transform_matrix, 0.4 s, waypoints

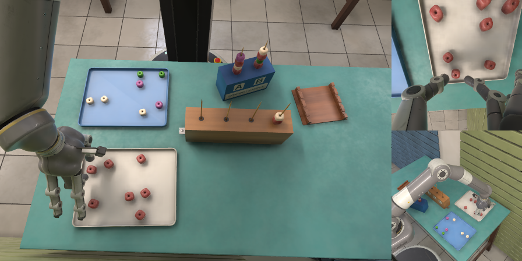R 700 -133 860, 5 1 -100, 100 8 5, 34, tips 0 -29 176, 30 124 157, 0 28 178, -30 124 157. Base. Camera 797 184 1512, -36 -5 -93, -17 98 1
matrix: -0.078 0.996 0.047 0.700 0.997 0.077 0.010 -0.133 0.007 0.048 -0.999 0.860; gripper: 0.034; thumb: 0.000 -0.029 0.176; index: 0.030 0.124 0.157; middle: 0.000 0.028 0.178; ring: -0.030 0.124 0.157
base: 0.000 0.000 0.000

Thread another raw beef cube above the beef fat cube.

matrix: -0.078 0.996 0.052 0.701 0.997 0.078 0.001 -0.133 -0.003 0.052 -0.999 0.828; middle: 0.000 0.027 0.178
